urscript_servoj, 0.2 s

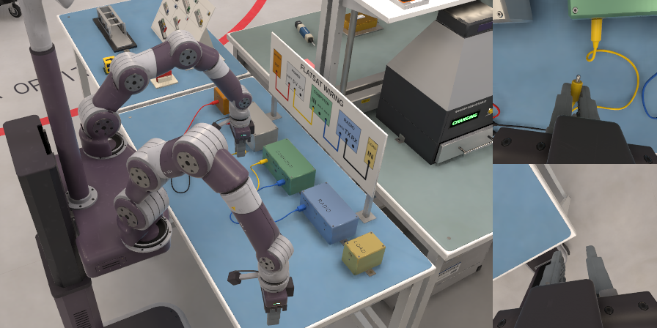R joints 57 20 20 106 0 33 -39, 261 -497 182, 1 -1 -100, -31 -95 1, 32. L joints -3 40 23 84 1 32 -10, 498 165 90, 0 -1 -100, -20 -98 1, 13. Torso joints 789. Base. Camera -146 -1153 1349, 34 66 -67, 90 -44 1
servoj([0.9957, 0.3493, 0.3470, 1.8489, 0.0036, 0.5831, -0.6820]) # right
rq_move(169) # right
servoj([-0.0474, 0.7058, 0.4020, 1.4629, 0.0230, 0.5665, -0.1755]) # left
rq_move(221) # left
set_torso([0.789])
set_base([0.000, 0.000, 0.0000])

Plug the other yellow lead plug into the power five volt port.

servoj([0.9959, 0.3501, 0.3469, 1.8481, 0.0027, 0.5831, -0.6815]) # right
servoj([0.0348, 0.7974, 0.3653, 1.3583, 0.0056, 0.6125, -0.0598]) # left
rq_move(255) # left
set_base([0.000, 0.000, 0.0001])
